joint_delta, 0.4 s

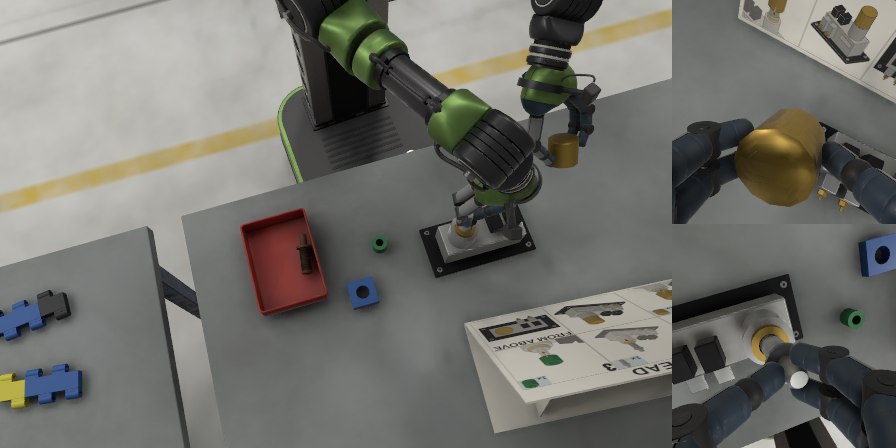R joints -21 32 67 22 -84 124, 622 0 181, -5 -23 -97, -21 -95 24, 2, tips 0 -7 145, 12 12 148, -12 11 147. L joints -5 -5 113 27 -62 97, 574 170 212, 58 20 -79, 33 -95 0, 41, tips 0 31 145, 12 -27 145, -12 -28 145. Torso joints 808. Base. Camera 868 -265 1044, -34 5 -94, 33 94 -6

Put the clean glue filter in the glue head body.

R500500451503546481498t500508497i500494498m500494498 L500500501500499501486t500467487i500524492m500527490 B500500500
